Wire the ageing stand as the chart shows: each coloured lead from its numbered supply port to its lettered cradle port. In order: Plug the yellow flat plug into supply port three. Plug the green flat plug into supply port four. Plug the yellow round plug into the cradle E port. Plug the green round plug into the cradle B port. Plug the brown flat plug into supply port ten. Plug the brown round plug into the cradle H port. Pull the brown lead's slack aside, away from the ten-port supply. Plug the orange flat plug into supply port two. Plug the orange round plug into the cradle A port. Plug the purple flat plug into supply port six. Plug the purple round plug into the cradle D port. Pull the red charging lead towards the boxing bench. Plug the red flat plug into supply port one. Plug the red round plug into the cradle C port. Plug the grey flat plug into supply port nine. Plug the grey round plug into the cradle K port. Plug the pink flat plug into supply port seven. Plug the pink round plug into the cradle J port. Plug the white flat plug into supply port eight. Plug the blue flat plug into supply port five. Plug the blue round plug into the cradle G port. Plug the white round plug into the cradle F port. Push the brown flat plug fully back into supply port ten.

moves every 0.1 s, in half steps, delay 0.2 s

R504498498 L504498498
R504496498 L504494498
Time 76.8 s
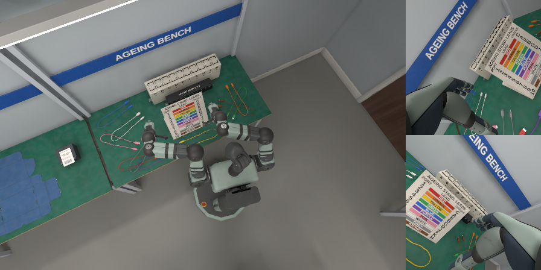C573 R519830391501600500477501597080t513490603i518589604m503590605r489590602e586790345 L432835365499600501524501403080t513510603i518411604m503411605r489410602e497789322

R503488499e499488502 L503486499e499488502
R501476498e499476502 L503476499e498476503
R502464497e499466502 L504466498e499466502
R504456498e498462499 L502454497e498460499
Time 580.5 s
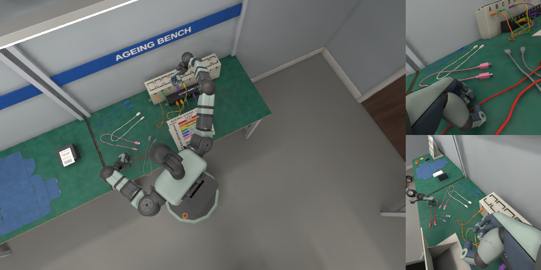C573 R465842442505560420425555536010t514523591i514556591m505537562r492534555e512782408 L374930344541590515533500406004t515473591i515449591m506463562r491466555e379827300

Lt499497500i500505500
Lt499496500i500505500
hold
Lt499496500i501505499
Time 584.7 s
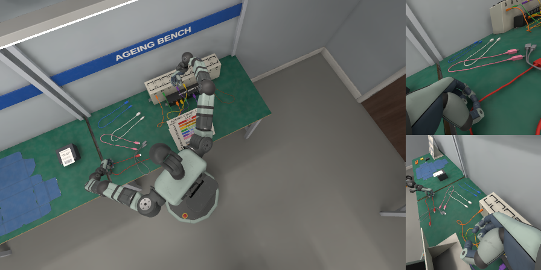C573 R465841442506560420425555536010t514523590i514556591m505537562r492534555e512782408 L346927332542590514533499406000t516469591i517458592m506462553r491464548e372837281

hold
hold
L504478499
L507456499
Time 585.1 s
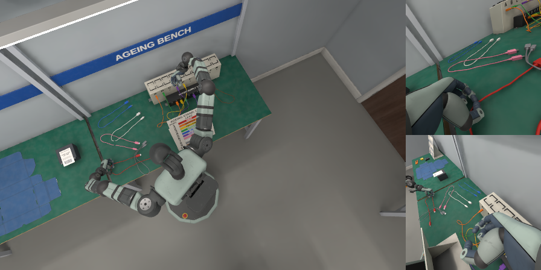C573 R465842442506560420425555536010t514523591i514556591m505537562r492534555e512782408 L346927332542590514533499406000t516469591i517458592m506462553r491464548e372837281

L513444500
L517440502
L520438502e506434531
L522440506
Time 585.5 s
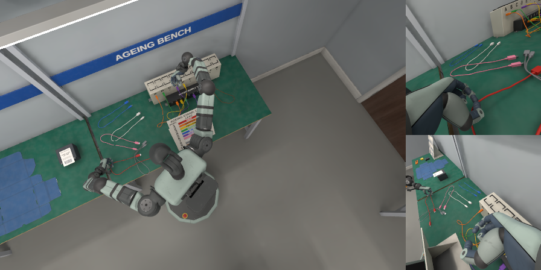C573 R465842442506560420425555536010t514523591i514556591m505537562r492534555e512782408 L348918332541590515534500406000t516469591i517458592m506462553r491464548e371823286

L523442507t499494497
L527442505
L527442505
L528444506
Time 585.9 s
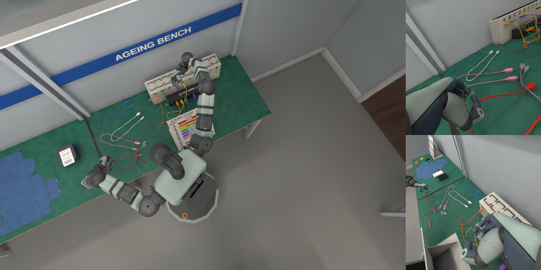C573 R465842442506560420425555536010t514523591i514556591m505537562r492534555e512782408 L352906334541590515534500406000t516469591i517458592m506462553r491464548e373812291

L528444506
L528444506
L528444506
L525444506
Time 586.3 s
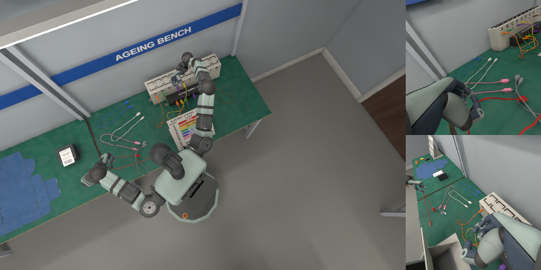C573 R465842442506560420425555536010t514523591i514556591m505537562r492534555e512782408 L358894336541590515534500406000t516469591i517458592m506462553r491464548e377798295

L518448504
L513456500
L506474498
hold
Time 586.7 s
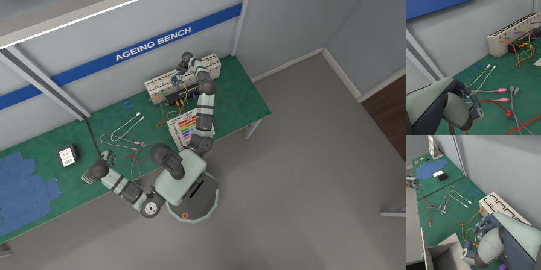C573 R465842442506560420425555536010t514523591i514556591m505537562r492534555e512782408 L363882338542590515534500406000t516469591i517458592m506462553r491464548e383786297

hold
hold
hold
hold
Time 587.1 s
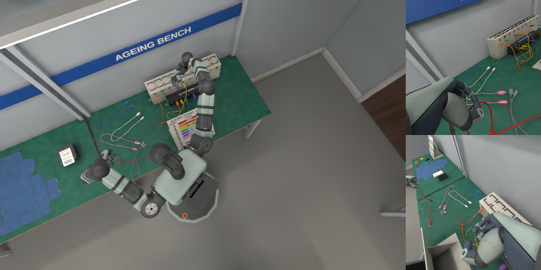C573 R465841442506560420425555536010t514523591i514556591m505537562r492534555e512782408 L364879338542590515534500406000t516469591i517458592m506462553r491464548e384784297

hold
hold
hold
hold
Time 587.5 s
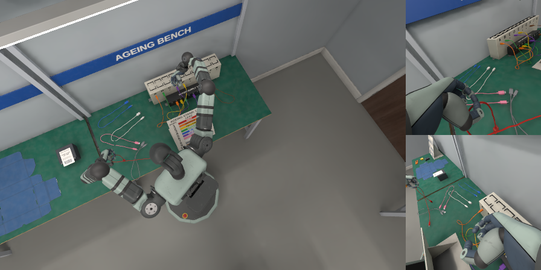C573 R465842442506560420425555536010t514523591i514556591m505537562r492534555e512782408 L364879338542590515534500406000t516469591i517458592m506462553r491464548e384784297

hold
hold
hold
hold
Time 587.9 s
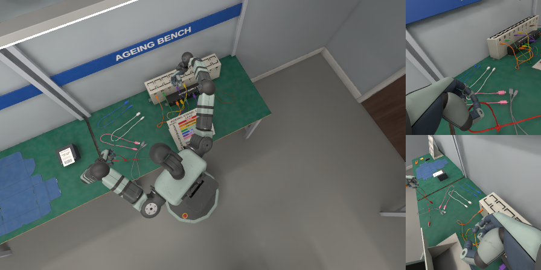C573 R465842442506560420425555536010t514523591i514556591m505537562r492534555e512782408 L364879338542590515534500406000t516469591i517458592m506462553r491464548e384784297

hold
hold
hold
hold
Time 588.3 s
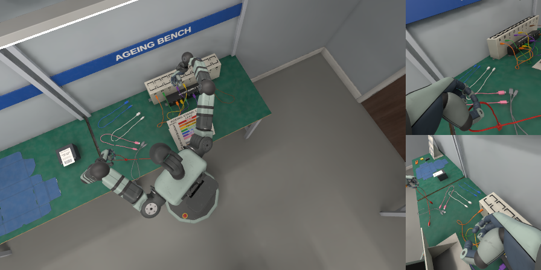C573 R465842442506560420425555536010t514523591i514556591m505537562r492534555e512782408 L364879338542590515534500406000t516469591i517458592m506462553r491464548e384784297

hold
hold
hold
L482506486
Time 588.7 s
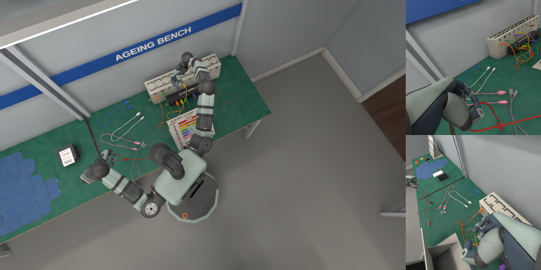C573 R465842442506560420425555536010t514523591i514556591m505537562r492534555e512782408 L364879338542590515534500406000t516469591i517458592m506462553r491464548e384784297

L462516474
L450528463500496500500
L444538458500492500500
L443546456500492500500
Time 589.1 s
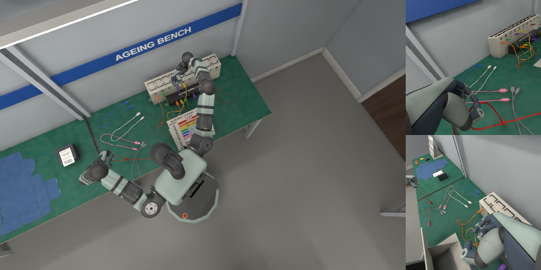C573 R465842442505560420425555536010t514523591i514556591m505537562r492534555e512782408 L360880336542590515533500406000t516469591i517458592m506462553r491464548e381786294

L447550458501490502500
L454556460501488502500
L459562464500486500500
L463566466500486500500
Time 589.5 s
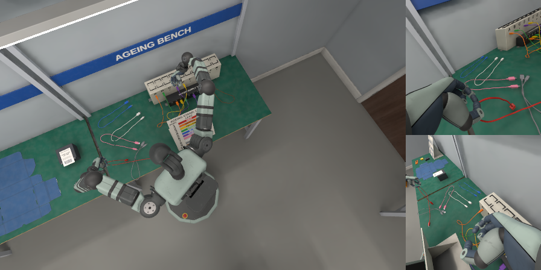C573 R465841442506560420425555536010t514523591i514556591m505537562r492534555e512782408 L346892326540590518540500409000t516469591i517458592m506462553r491464548e371801285

L467568467501488502500
L472572471501490502500
L476576473500490500500
L481578479500492500500
